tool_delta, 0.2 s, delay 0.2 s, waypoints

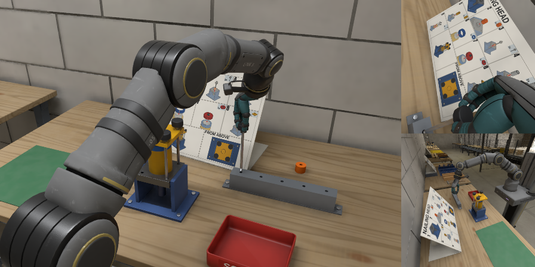R 109 424 837, 2 99 -12, -16 12 98, 20, tips 13 23 104, 20 55 105, 5 56 106. Base. Camera 605, 0 47 88, 100 0 0

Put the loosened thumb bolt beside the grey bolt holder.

R500500508500500500486t502517495i499491498m500492497
